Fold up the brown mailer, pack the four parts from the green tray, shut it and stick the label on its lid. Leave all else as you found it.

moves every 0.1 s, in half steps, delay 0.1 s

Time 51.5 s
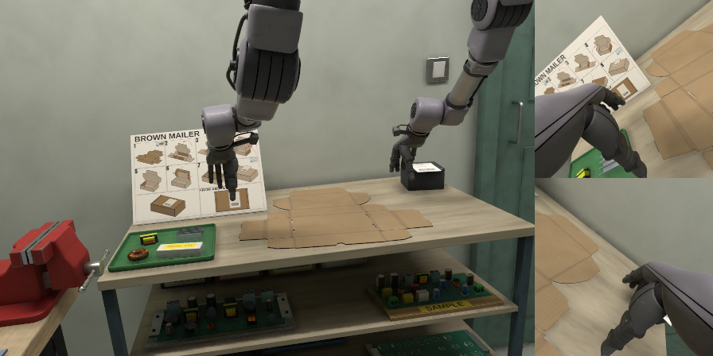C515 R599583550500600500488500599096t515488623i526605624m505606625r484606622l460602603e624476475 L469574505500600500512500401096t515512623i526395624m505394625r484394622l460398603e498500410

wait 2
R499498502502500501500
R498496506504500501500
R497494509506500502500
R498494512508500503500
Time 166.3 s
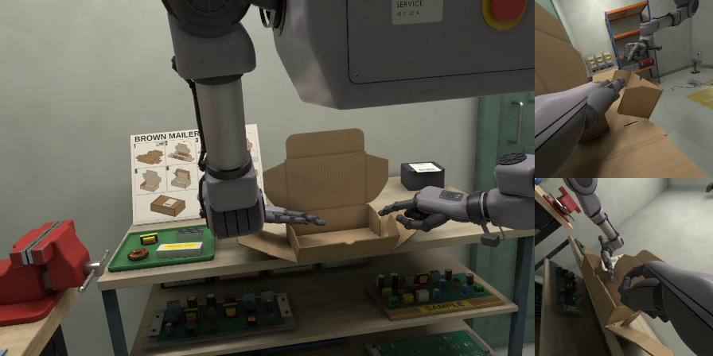C515 R566589450458573554432436535000t533578595i526611621m505540564r489537559l473537554e630539347 L503602468535588467406531484029t555396574i530357597m505347602r480356597l456378585e480554407

R390550454527516521500 Ll501502503
R407564459527516521500 Ll501502503
R419580465529516521500
R433578489521512518500 Ll501502502
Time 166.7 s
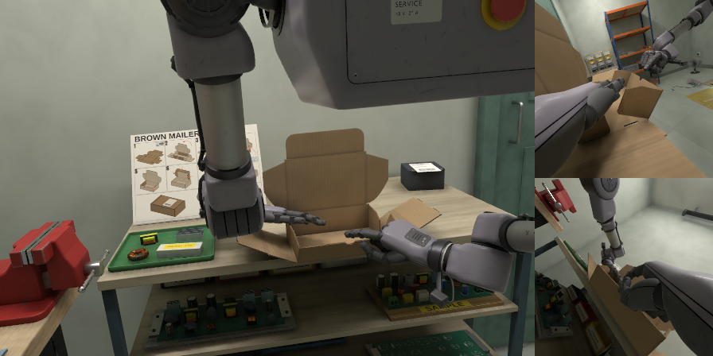C515 R542602441457553573447419527000t533578595i526611621m505540564r489537559l473537554e598545342 L503602468535588467406531484029t555396574i530357597m505347602r480356597l456377585e481554407

R452562521511506510500 Ll500501501
R474534538 Ll500501501
R488510539 Ll501502502
R494494536 Ll501503503
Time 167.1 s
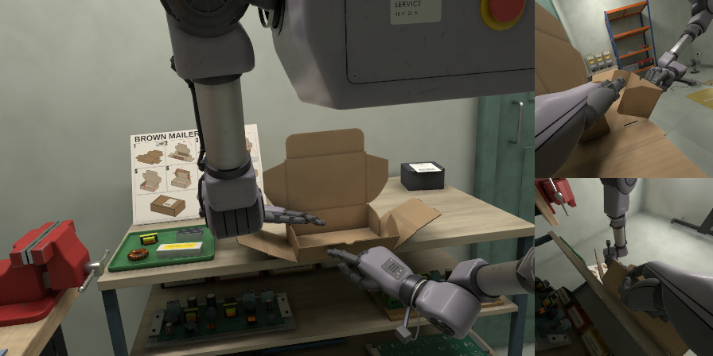C515 R535610447457547577452416524000t533578595i526611622m505540564r489537559l473537554e592551351 L502602468534588466406531484029t555396574i530357597m505347602r480356597l456377584e481554407

R497486534 Ll501503503
R498486526 Ll501503504
Ri500501499 Ll501502502
Ll501502503
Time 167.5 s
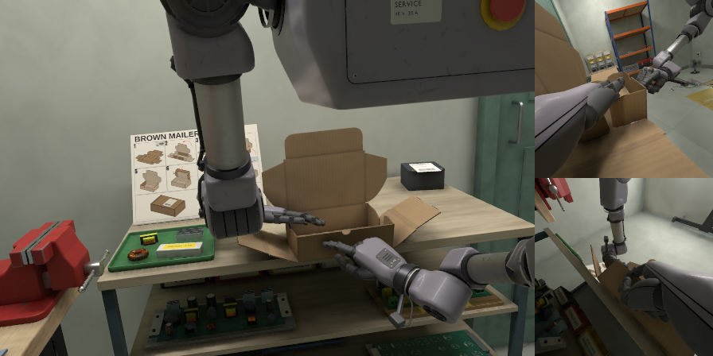C515 R534608452457547577451416524000t533578595i526609622m505540564r489537559l473537554e592553354 L502602468535588466406531484029t555396574i530357597m505347602r480356597l456379586e480554407

Ri500502499
hold
hold
R500500500500500500500 L502524498510494500500l501502502
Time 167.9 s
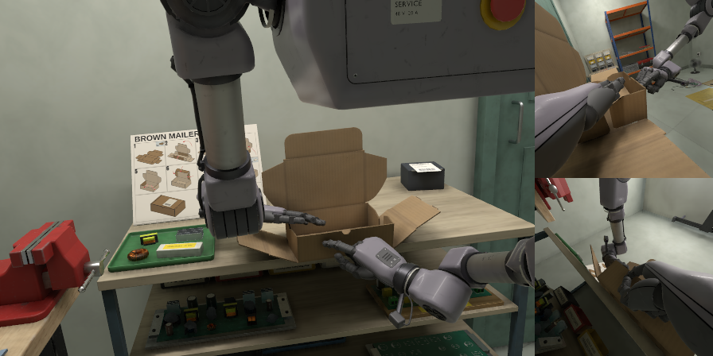C515 R534608452457547577451416524000t533578595i526610621m505540564r489537559l473537554e591553354 L502602468535588466406531484029t555396574i530357597m505347602r480356597l456379586e480554407

L506536503527490496500
L508534501526490492500l500501501
L508528499516494490500l501502503
L512524500510496489500t499500500
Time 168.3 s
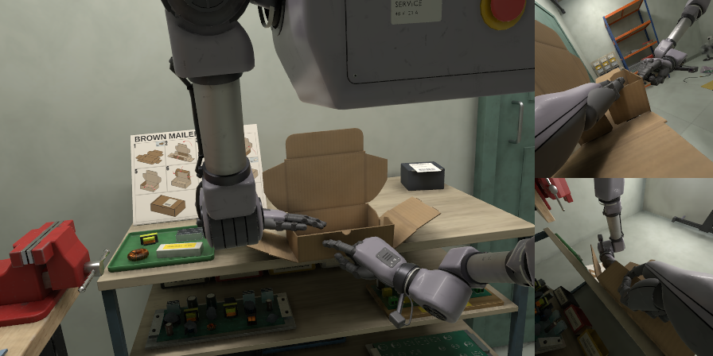C515 R534608453457547577451416524000t533578595i527611621m505540564r489537559l473537554e592553354 L504605471540591486409538486029t555396574i530357597m505347602r480356597l456379586e480556401

R503500494496500499500i500499500 L515524496508496489500l501501502
R514492474481494495500 L511524492503498492500t501500500
R528482454461490490500
R552472454454488483500 Ll500500501
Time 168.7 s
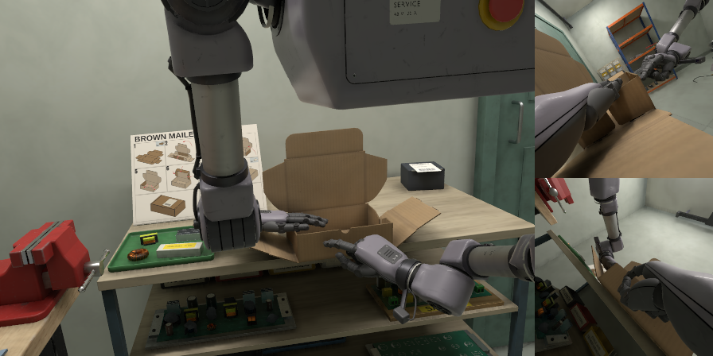C515 R535607450456555571449420530000t533578595i526610621m505540564r489537559l473537554e592551351 L506606472546588493412545488028t551395574i530357597m505347602r480356597l456378586e479557400

R591460474459482477500 Lt504501501
R622452495466476472500 Lt505502501l500501501
R637448508468474471500 Lt507503501
R633448515470472471500 Lt502501501
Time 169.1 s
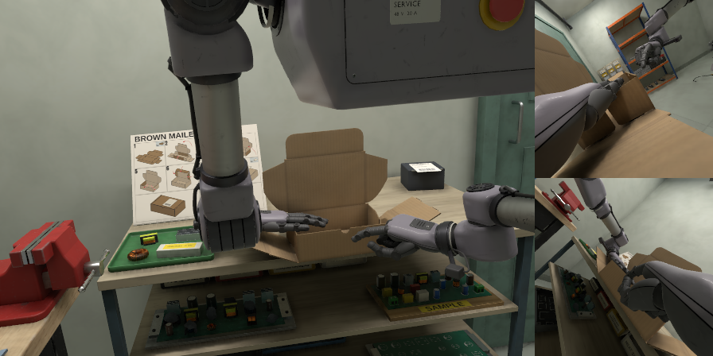C515 R555599445459579546431440541000t533578595i526610621m505540564r489537559l473537554e601544340 L506606472546588493412545488028t553395574i530357597m505347602r480356597l456378585e479557400

R617452529474466472500 Lt503501500
R607452539476458470500 Lt505502500
R599452552476454470500
R599448564473448467500 Lt506502500
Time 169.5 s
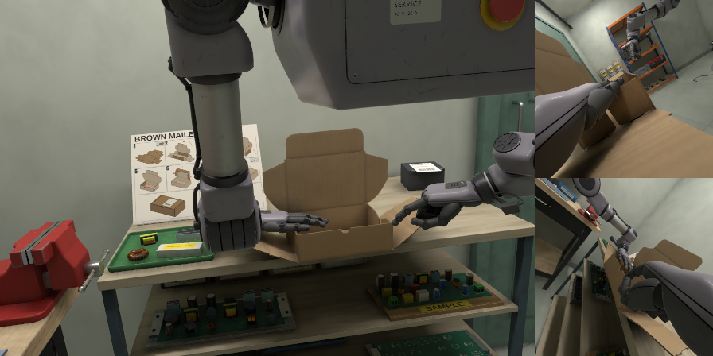C515 R579589451468592520412463529000t533578595i526610621m505540564r489537559l473537554e642538358 L506606472546588494412545488028t554395575i530357597m505347602r480356597l456378586e479557399

R578456557478460474500 Lt506503500
R542474529488480486500 Lt506503500l500500499
Ll500500499
Lt502501500l500500499
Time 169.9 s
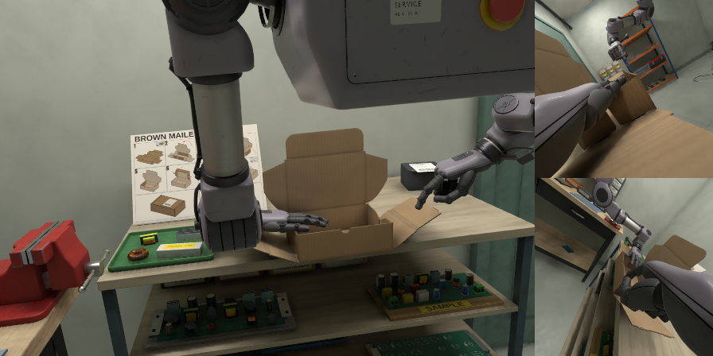C515 R593582459479598502403479511000t533578595i526610621m505540564r489537559l473537554e663525387 L507606472546589494412545488030t558397574i530357597m505347602r480356597l456378586e480557399

Ll500500498
Ll500499497
Ll500498496
R499502494 Ll500498495
Lt503501500l500498495
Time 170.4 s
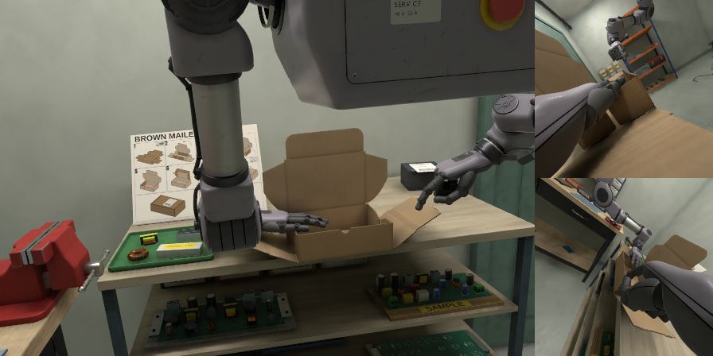C515 R592582459479598502403479511000t533578595i526610621m505540564r489537559l473537554e663525387 L506606472546589494412545488029t556396574i530357597m505347602r480356597l456377585e480557399

Lt504502500l500498495
Ll500500498
Ll500501501
Lt506503501l501502503
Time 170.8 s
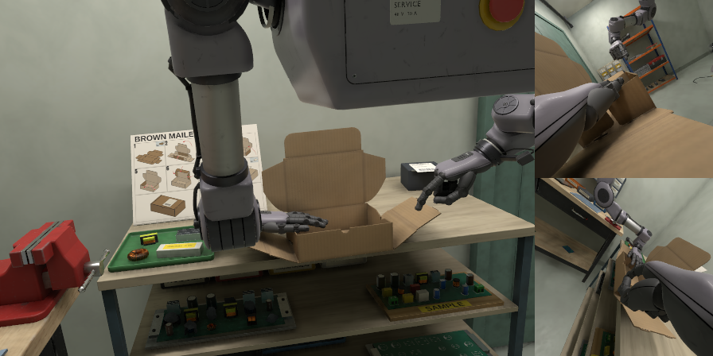C515 R592582459479598502403479511000t533578595i526610621m505540564r489537559l473537554e663525387 L506607472546588492412545487029t553396574i530357597m505347602r480356597l455375578e479557400

Rt500498502 Lt507503501l501502503
Rt499484516i500499501m500498511r500498505l500499501 Lt508503501l501502503
Rt494457529i500498502m500510540r501499526l501496515 Ll501502503
Rt489432528i500496503m500541557r499521555l499506541 Lt505502500l501501503
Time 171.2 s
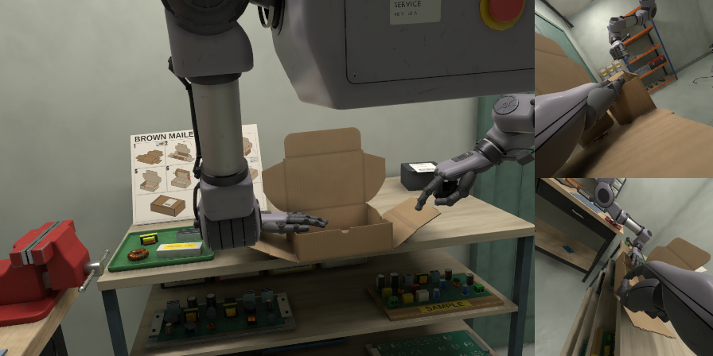C515 R592582459479598502403479511000t532570604i526610622m505538570r489536561l473536555e663525387 L506607472546588491412545487029t556396574i530357597m505347602r480356597l455376581e479557400

Rt485428514m500565547r496556557l493540553 L500516488500500502500l501501504
Rt487449501m500556522r495569536l488562536
Rt492473496m500531503l488556510 Lt504502500l501503504
Rt497489497m500511499r498521499l493532494 Lt503501500l501502503
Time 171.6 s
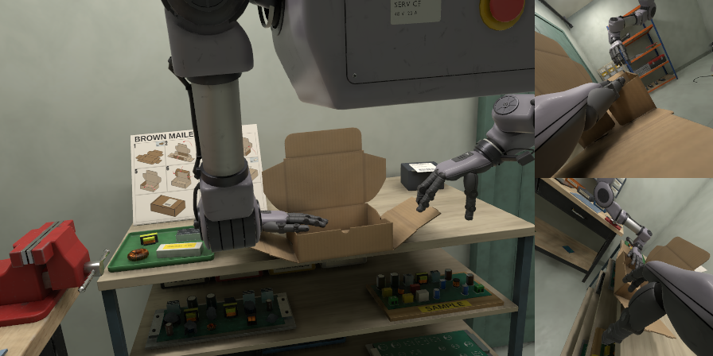C515 R592582459479598502403479511093t517495625i526606624m505600626r485593624l465581611e663526387 L506606472546589492412545487029t556396574i530357597m505347602r480356597l455376582e479557400

Rr499508498l497513494 Ll501503503
Rl499506497 Lt503501501
Rm500501500 Ll501503503
Lt503502501l501502503
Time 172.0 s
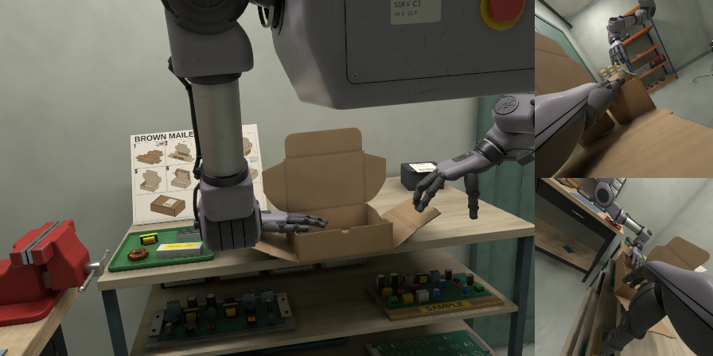C515 R592582459479598502403479511096t515488623i526606624m505606625r484606622l461600604e663526387 L506607472546589493411545487029t556396574i530357597m505347602r480356597l456378584e479557400

Lt504502500
R504500501500498500500t500501500i499495501m500498500r500498500l500499501 Lt504502500
R520492526500488498500t500505501i499491501m500495500r500495500l501496502 Ll501502503
R539480557501476496500t500508501i499489501m500491500r501492500l501494503 Lt503501500
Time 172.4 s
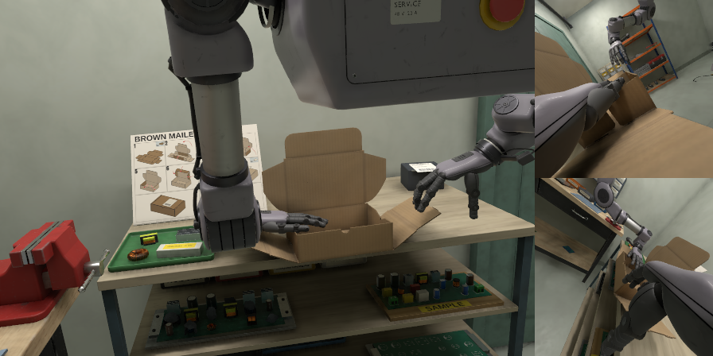C515 R593582459479598502403479510096t515488623i526603625m505605625r484605622l460601604e663525387 L506606472546589493411545487029t555396574i530357597m505347602r480356597l456378585e479557400

R551478573501468496500t500510501i499490500m500490500r501490500l501493503 Lt503501500l501501502
R550484567499468496500t500510501i499490500m500489500r501489500l501494503 Lt503501500
R546496556498474500500t500511500i500495500m500489500r501489500l501494503 Lt504502500
R548506552499482504500t500505500i500495500m500495500r500495500l501493502 Ll501501501
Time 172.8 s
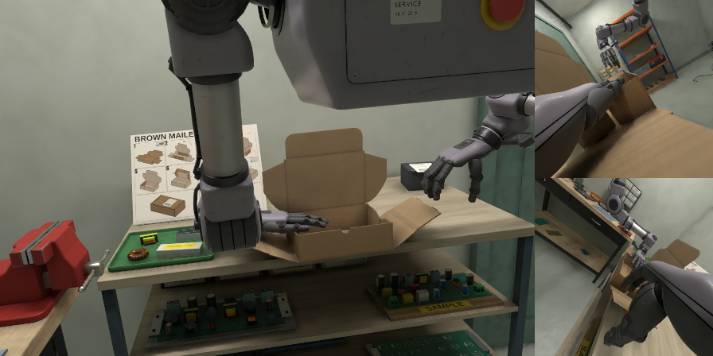C515 R604578475481598498403481487073t515502625i524588625m505591625r485591622l462593608e656532405 L506606472546589493411545488029t554396574i530357597m505347602r480356597l456378585e480557399

R550522544499492508500t500504500m500495500r500495500
R548534540498498512500t500502500i500499500m500499500r500497500 Lt503501501
R535542532496500514500t500512500i500495500m500497500l500498500 Lt504501501l501502502
R519542519496500514500t499502500i500499500 Ll501502502
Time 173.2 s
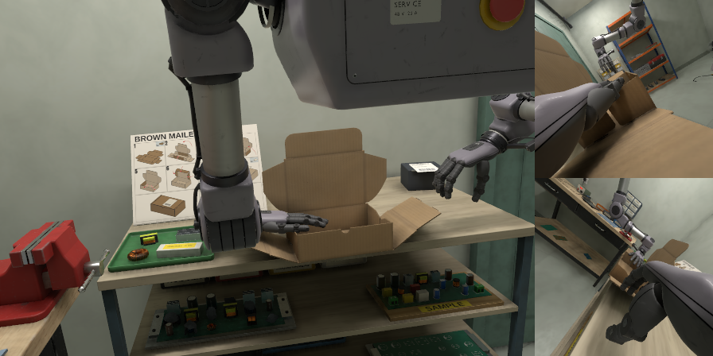C515 R612583483474596496405474484066t516506624i524586625m505587625r486587622l464587609e652535412 L506606472546589493411545487029t555396574i530357597m505347602r480356597l456378585e479557400

R500548510498500514500t500505500i500497500m500498500 Lt505502500
R487554506498500514500t500497500i500502500 Lt506503500
R476550500498500514500t500498500 Lt505502500
R470542497498500514500
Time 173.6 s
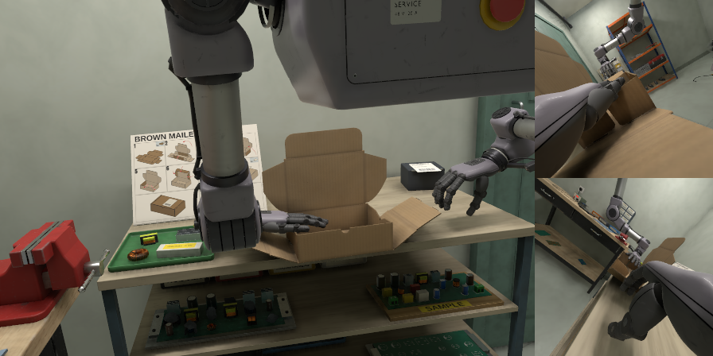C515 R610594486462592493409462484061t515509625i524585625m505585625r486586622l464586609e642540419 L506606472546589493411545487029t556396574i530357597m505347602r480356597l456379585e479557400

R472526496498500512500
R475510494499500508500
R473492494499500508500
R469480491499500508500 Ll501501502
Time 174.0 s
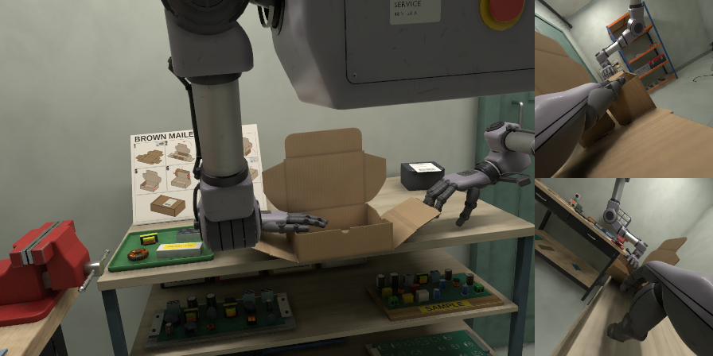C515 R605597486456590493412455484062t515508625i524586625m505585625r486586622l464586609e638542420 L506607472546589493411545487029t557396574i530357597m505347602r480356597l456379585e479557400

R459468491498500510500 Lt503501500
R449460490496500510500m500501500
R441456489498500510500 Ll501502503
R437460488499500508500 Lt504502500
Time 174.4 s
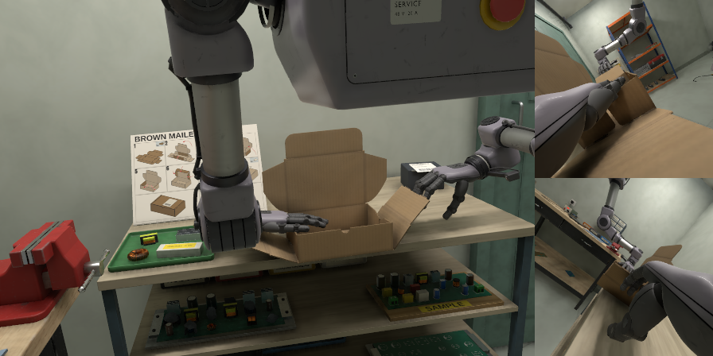C515 R595589484450586491415450485062t515508625i524586625m505585625r486586622l464586609e638544418 L506607472546589493411545487029t556396574i530357597m505347602r480356597l456378585e479557400

R433468489499500506500 Lt503502500
R433474491499500506500
R455486493 Ll501501502
hold
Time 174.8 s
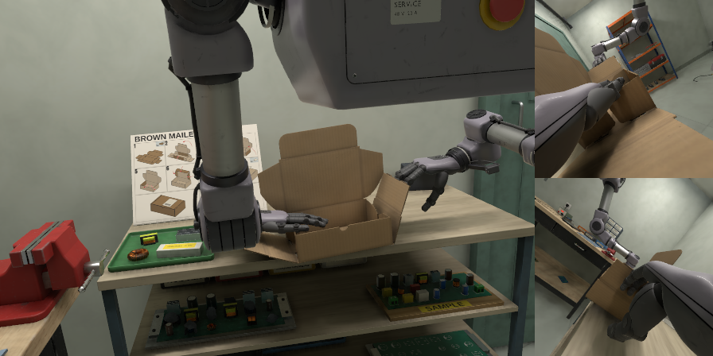C515 R581582483447584491417446485062t515508625i524586625m505585625r486586622l464586609e634547414 L506606472546589493411545488029t555396574i530357597m505347602r480356597l456378586e479557400

Rm500502500 Lt503501501l500501501
hold
R500500498
hold
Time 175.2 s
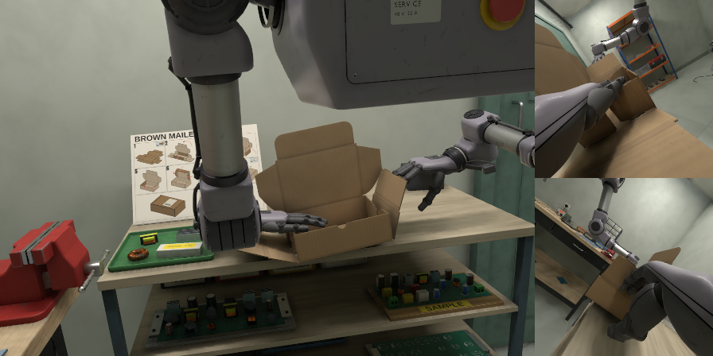C515 R581582483446584491417446485062t515508625i524586625m505585625r486586622l464586609e633547414 L506606472546589493411545487030t557397574i530357597m505347602r480356597l456380588e479557400

hold
R507520495500500498500 L506518489
R515538492501502496500 L508518489l500498498
R523546494499502496500 L510520489l500498497
R529540497499500494500m500501501 L510518489l500498497
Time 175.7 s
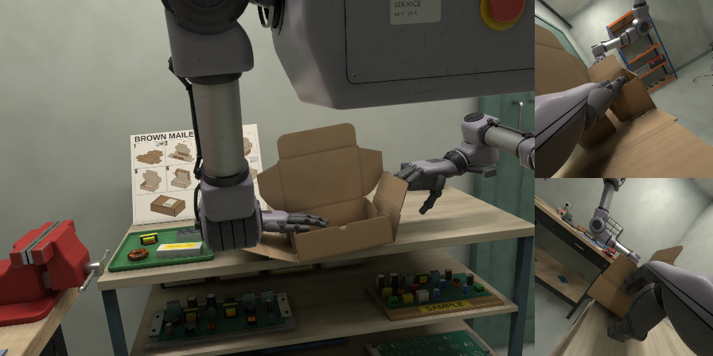C515 R583587482447585492416447486062t515508625i524586625m505586625r486586622l464586609e633548414 L507606472546589493411545487030t557397574i530357597m505347602r480356597l456379587e480557400

R534532501502500488500 L509518491t501501501l500499498
R542530501503500482500 L508518491l500498497
R548524502503500478500 L508518491t500500501
R552514504503500478500m500499499 L509518491l500498496
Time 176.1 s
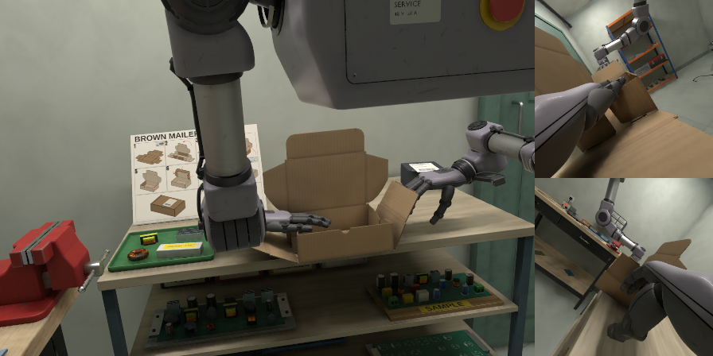C515 R589593483454588492413453486063t515508625i524586625m505587626r486586622l464586609e633547415 L508607472546589493411545487030t557397575i530357597m505347602r480356597l456379587e481557400

R554504505504500476500 L511518492t501500500l500498496
R556500505504500474500 L511518492l500498495
R560498506504500472500 Ll500497494
R558498505504500474500 Ll500498495
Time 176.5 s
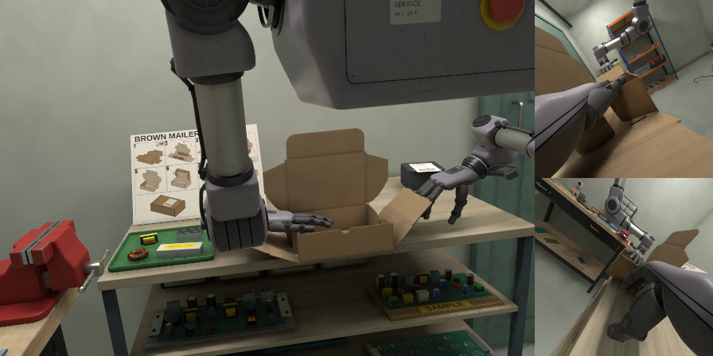C515 R601595484469595495406469484062t515508625i524586625m505586625r486586622l464586609e637545415 L510607472546589492411545487030t559397574i530357597m505347602r480356597l456378586e482557400

R538500502503500482500 Lt498499501l500498495
Lt496499501
Lt497499501l500500499
R500500498 Lt494498501l500500501
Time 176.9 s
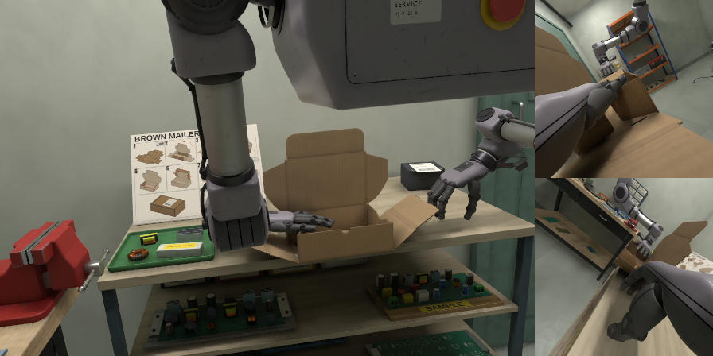C515 R609595485481598497403481484062t515508625i524586625m505586625r486586622l464586609e640543415 L510607472546588491412545487030t559397574i530357597m505347602r480356597l455376579e482557400

L503516494t496499501l500500502
Lt496499501l501501502
R502500498 Lt497500501l501501502
R502500500 Lt496499501l501501502
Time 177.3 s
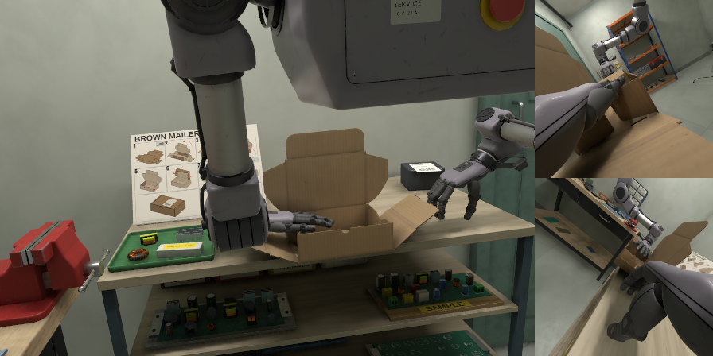C515 R609595485481598497403481484062t515508625i524586625m505586625r486586622l464586609e640543414 L510607472546588491412545487029t557396574i530357597m505347602r480356597l455376581e482557400

Ll501501503
hold
hold
R502500498 Lt497500501l501501502
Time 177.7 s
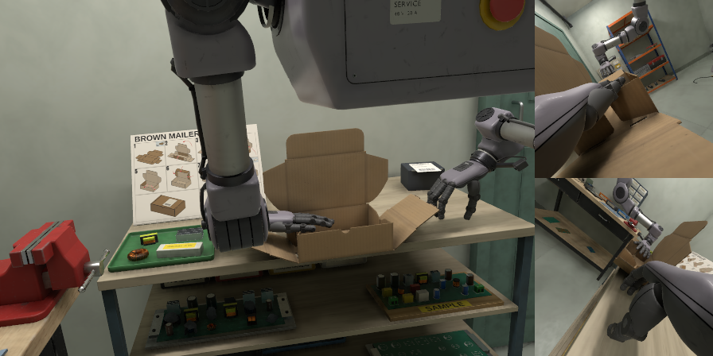C515 R609595485481598497403481484062t515508625i524586625m505586625r486586622l464586609e640543415 L510607472546588492412545487029t556396574i530357597m505347602r480356597l456377584e482557400

Ll501501502
R492494497500500502500 L501516494498500502500t497500501
R483488495499500506500 L501516492t497499500l501501502
R476486496499500508500 L501516492496500501500t496499500
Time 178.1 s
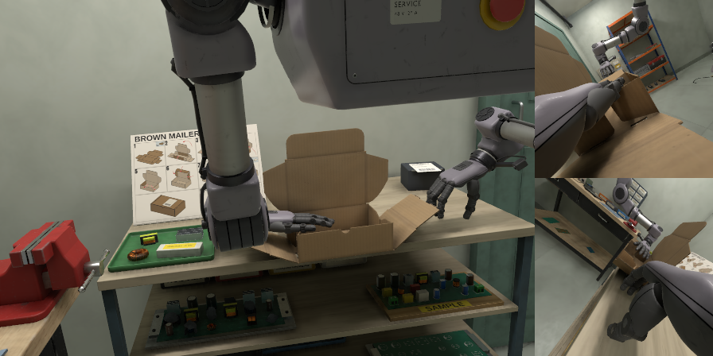C515 R608594485480598497403480484062t515508625i524586625m505586625r486586622l464586609e640543415 L510607472546588491412545487029t555396575i530357597m505347602r480356597l456378585e482557400

R476484496498500510500
R466474495497500516500 L503516492l501500500
R453466492496500524500 L504514490496500501500
R439464490496500526500 Lt499500501
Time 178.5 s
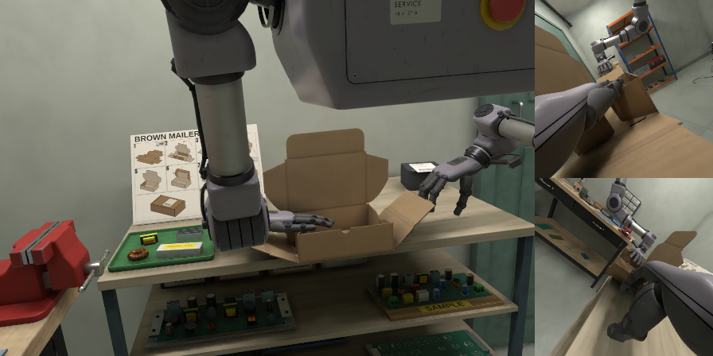C515 R601590485471596495406471484062t515508625i524586625m505586625r486586622l464586609e640543414 L510607472546588491411545487029t552395574i530357597m505347602r480356597l456379586e483557400

R431466489496500526500 L501514492t500500501
R429474491494500525500
R430482493496500526500 Lt499499500
R450490494497500518500 Lt500499500
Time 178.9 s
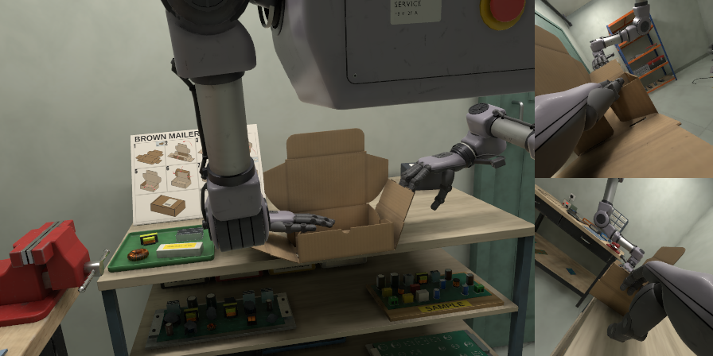C515 R586583483454588492413453486061t515508625i524586625m505584625r486586622l464586609e637545414 L510607472546588490411544487029t554396575i530357597m505347602r480356597l456378586e483557400

Lt499500500
Lt499500501
Lt498500501
Rm500502501 Lt497499501
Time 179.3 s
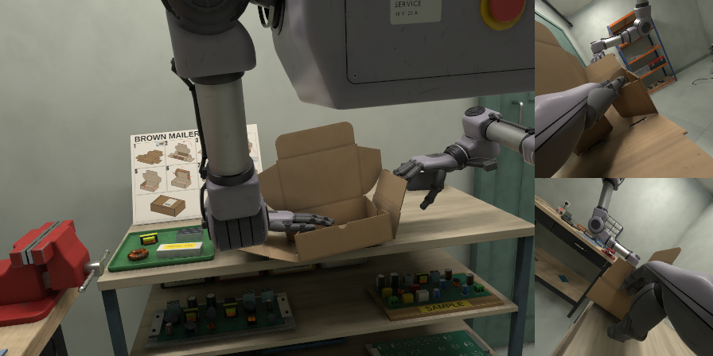C515 R582582482448585492416448486062t515508625i524586625m505584625r486586622l464586609e635547414 L510606472546588490412545487030t558397574i530357597m505347602r480356597l456378586e482557401

R506506499501500496500 Ll500500499
R522510502501498492500m500503501 Lt496499501
R536512504502498486500m500503500 Lt497499501l500499499
R539510506502498486500 L505516497502498502500l501500501
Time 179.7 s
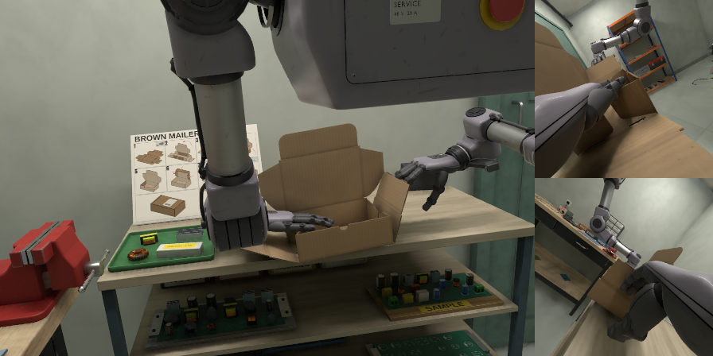C515 R584583483451587492415450485062t515508625i524586625m505585626r486586622l464586609e635547414 L510607472546588490412545487029t556396574i530357597m505347602r480356597l456378585e482557401

R536510504502500486500m500502499 L502516498504498503500t498500501l501500501
R532510503502500486500 L498516498506500503500t498500501
R526508500502500490500 L498516498506500501500
R516506501501500494500 L500516498506500501500t498500500
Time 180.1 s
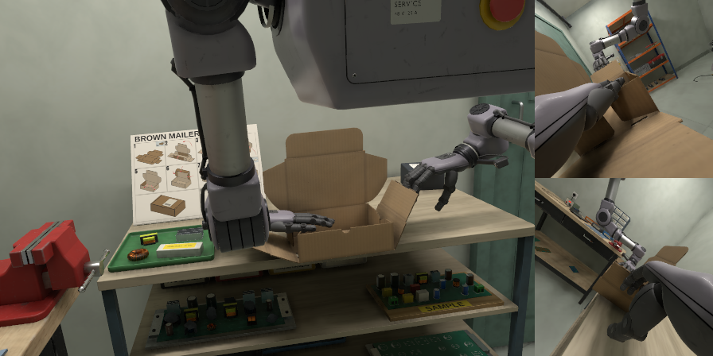C515 R592585484459591493410459484063t515508625i524586625m505587625r486586622l464586609e638545415 L510607473545589493411545488029t555396575i530357597m505347602r480356597l456378586e483557400

Rm500499500 L501518496506500503500
L501518496
Rm500498500 Lt500500501
Lt501500501l500500499
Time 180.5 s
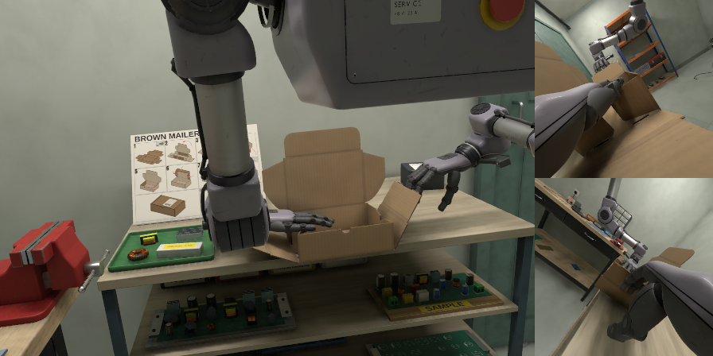C515 R593585484461592493410460484062t515508625i524586625m505586625r486586622l464586609e638544415 L510607473545589495411545489029t553396574i530357597m505347602r480356597l456378586e483557400

hold
R498500498
R478494497499500508500 Lt499500501l501500501
R454488495497500518500 Ll501500501
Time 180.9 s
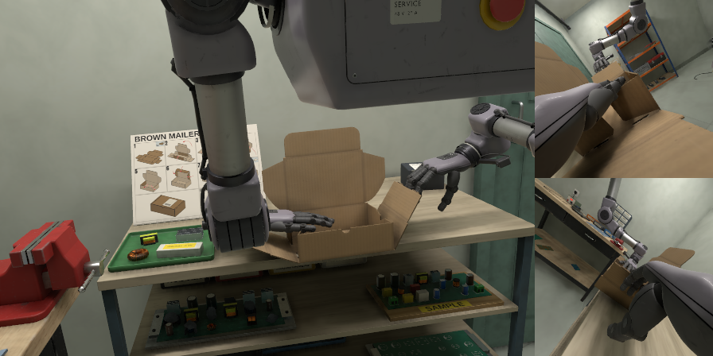C515 R592585484460591493410460484062t515508625i524586625m505585625r486586622l464586609e638544415 L510607473545589495411545489029t557396574i530357597m505347602r480356597l456378585e483557400

R434488494497498522500
R428490493495498521500t500499500i500501500m500502500r500501500l500501500 Lt499500501
R428496493495500517500t500497500i500502500m500504500r500502500l499502500 Ll500499499
R432500495498502514500i500502500m500505500 Lt498500501l500499499
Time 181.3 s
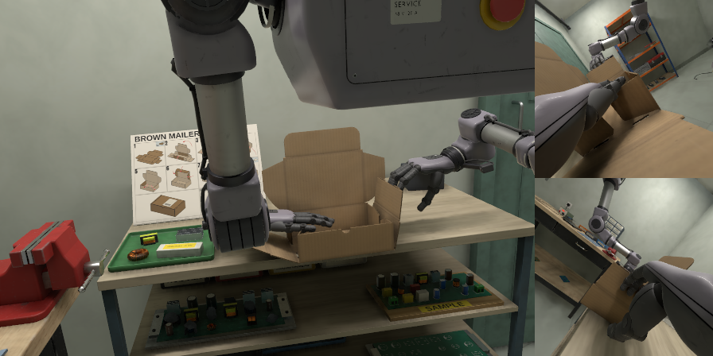C515 R578583483447584490417446485062t515508625i524586625m505585625r486587622l464586609e632548415 L510607473545589495411545489030t557397574i530357597m505347602r480356597l456378586e483557400

R438506494498500510500m500505500 L502514490494498501500
R442514493499500506500 L500512486486498502500t497500501
R446524493499500504500i500502500m500503500 L500508486481500503500t497500501
R448534494 L498506486477500502500
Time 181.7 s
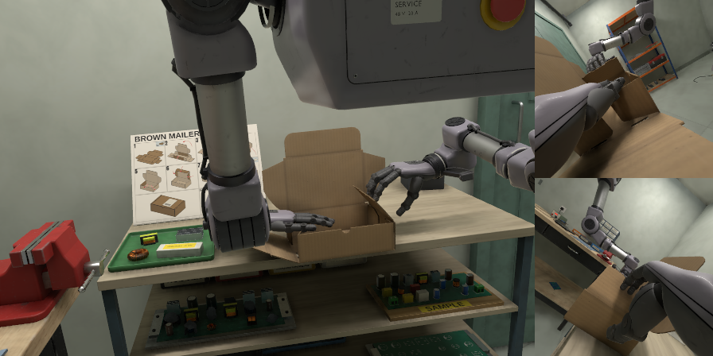C515 R565584482442581490421441486066t515506625i524587625m505587625r486588622l463588609e622553414 L510606472545589491411544486029t555396575i530357597m505347602r480356597l456377585e483557400

R466528497 L500506488482500501500t497499500
R486514498 L499508492488500500500t498499500l501501501
Rm500501501
Rm500500501 Lt498499500l501501501
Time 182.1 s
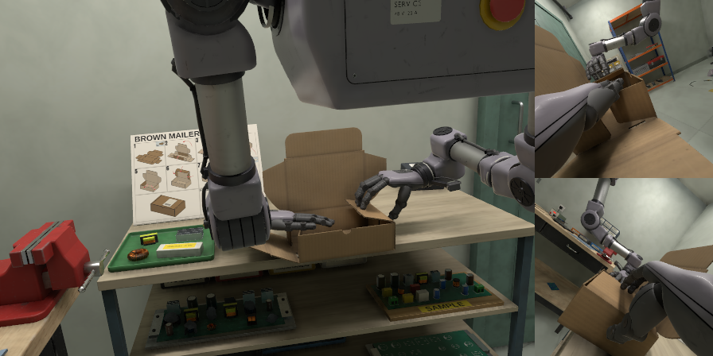C515 R559588482441580490421440486069t515505625i524588625m505591625r486588622l463588609e615555414 L510606471544589485410541483029t552396575i530357597m505347602r480356597l456378585e483557401

Rm500499501 Lt500499500
Rm500498500 Lt501500500
Rm500498500 Lt503501499
Rm500497500 Lt501500499
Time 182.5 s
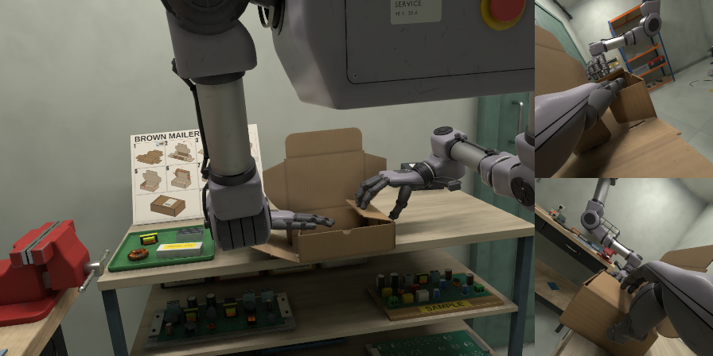C515 R560588482441580490421440486069t515505625i524588625m505591626r486588622l463588609e615555414 L510606471544589485410541484029t554396575i530357597m505347602r480356597l456378586e483557401

R498506500500500498500t500502500i500498500r500499500l500499500 Lt501500499
R494514499501500492500t500501500i500499500m500500499 Lt502501500
R492520499503500484500t500510500i500495500m500497500r500496500l501497500
R490520498504500476500t501523498i499487500m500493500l501497500
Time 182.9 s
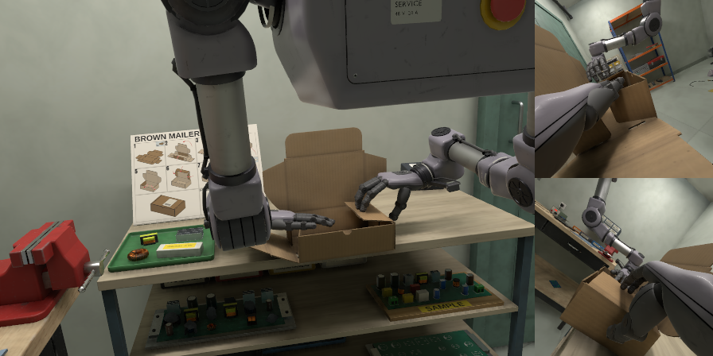C515 R559590482444582490419443485068t515506625i524588625m505591625r486587622l464587609e614555414 L510606471544589485410541483029t555396574i530357597m505347602r480356597l456378586e483557401

R490518498505500468500t502537493i498479498m500489499r500497500 Lt500500501
R492514499505500468500t502524496i499485499m500493499r500498500l500498500 Lt502500500
R490514500507500469500i499485498m500491499r500497500l501497500 Lt501500500
R492512501507500471500t501509498m500493500r501494500l501494500
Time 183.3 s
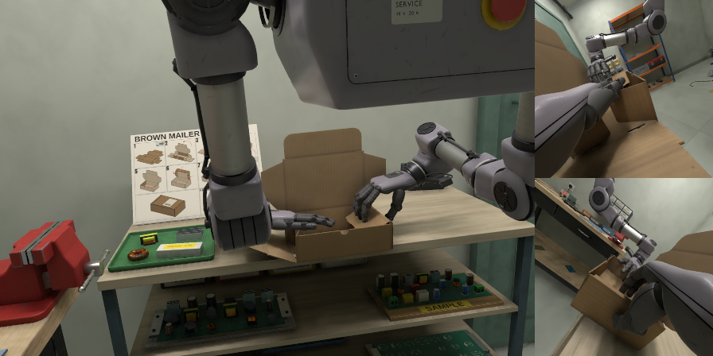C515 R559594482463592493409462484038t515526623i523577625m505581624r486583622l464583609e606557413 L510606471544589484411541483029t556396574i530357597m505347602r480356597l456378586e483557401

R493516503505500470500t500506499m500493500r501491500l502492500
R495524503504498472500t499502499i500494499m500498500r501490500l502491500 Lt499500500
R498532502506498473500t499501500i500496500 Lt501500500
R500534500506498473500t499503500i500497500m500498500r500496500 Lt500500501
